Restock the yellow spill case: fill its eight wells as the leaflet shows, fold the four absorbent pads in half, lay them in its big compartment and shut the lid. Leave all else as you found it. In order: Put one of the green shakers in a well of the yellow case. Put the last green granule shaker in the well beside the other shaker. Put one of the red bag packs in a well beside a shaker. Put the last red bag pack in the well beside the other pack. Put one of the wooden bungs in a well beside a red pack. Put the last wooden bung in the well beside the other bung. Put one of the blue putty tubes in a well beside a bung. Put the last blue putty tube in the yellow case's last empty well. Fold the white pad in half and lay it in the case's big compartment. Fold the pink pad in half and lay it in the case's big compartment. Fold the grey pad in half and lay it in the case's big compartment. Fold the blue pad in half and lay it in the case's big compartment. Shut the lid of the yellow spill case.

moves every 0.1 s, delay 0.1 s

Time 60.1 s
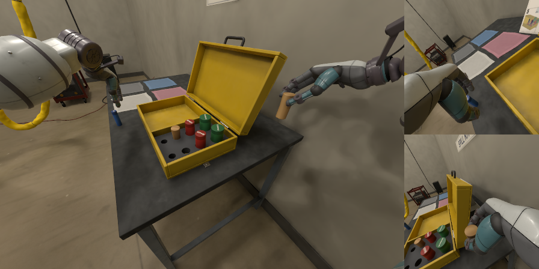C538 R569543357430571510514500599030t522532653i530583654m506583655e658591267 L397570405501600500541499409049t521476653i530407655m505407654e372535273 E478538

R463491490 L470500514500498500500
R462492491 L475504512
R462492491500498501500 L482508509501499501500
R462492490 L490515504501499501500
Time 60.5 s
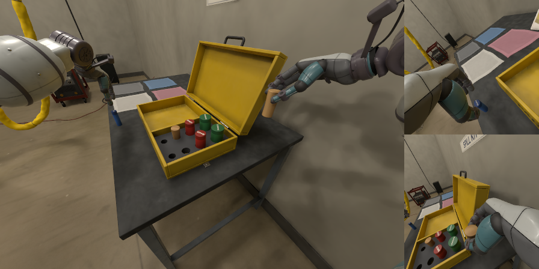C538 R554539353430571511514500599030t522532653i530583654m506583655e661579273 L385571411501600499543499410049t521476653i530407655m505407654e374535275 E478538

R462492491500498501500 L496519501
R462495493500496500500 L499518500
R462500497500493500500 L500513500
R462504500500490501500
